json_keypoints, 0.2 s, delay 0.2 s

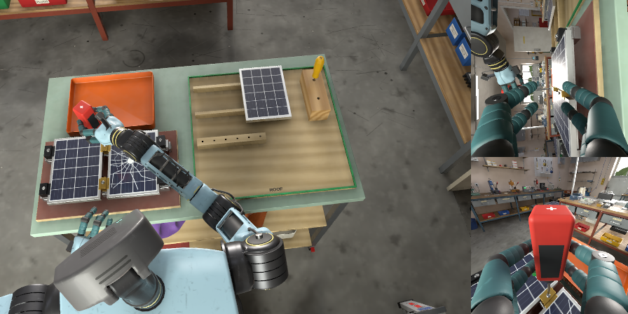R 634 153 1132, 72 64 -27, 67 -74 3, 34, tips 19 -24 130, 19 26 131, -19 25 131, -19 -25 131. L 360 171 1021, 88 -46 -14, -12 6 -99, 36, tips 19 26 131, 19 -26 131, -19 -26 131, -19 26 131. Base. Camera -80 -133 2145, 44 -11 -89, -23 -97 1
{"right": {"points": [547.4, 75.5, 1164.5, 615.3, 172.6, 1131.4, 651.7, 132.5, 1132.8], "thumb": [18.8, -24.2, 129.7], "index": [18.6, 26.2, 130.9], "middle": [-18.6, 25.5, 131.0], "ring": [-18.6, -25.1, 130.6]}, "left": {"points": [254.9, 226.3, 1038.1, 356.5, 172.7, 993.7, 363.5, 169.1, 1048.8], "thumb": [18.6, 26.0, 131.1], "index": [18.6, -25.9, 131.1], "middle": [-18.6, -26.1, 131.1], "ring": [-18.6, 26.1, 131.1]}, "base": [0.0, 0.0, 0.000]}

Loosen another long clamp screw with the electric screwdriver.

{"right": {"points": [547.6, 75.5, 1157.0, 620.4, 167.2, 1124.0, 647.0, 137.9, 1125.1], "thumb": [18.7, 13.4, 108.0], "index": [18.6, -27.1, 90.8], "middle": [-18.6, -27.7, 90.9], "ring": [-18.6, 26.7, 91.2]}, "left": {"points": [254.9, 226.6, 1038.0, 356.5, 173.0, 993.5, 363.5, 169.4, 1048.7], "thumb": [18.6, 26.2, 131.1], "index": [18.6, -26.9, 130.6], "middle": [-18.6, -26.9, 130.6], "ring": [-18.6, 26.9, 130.6]}, "base": [0.1, 0.2, 0.000]}
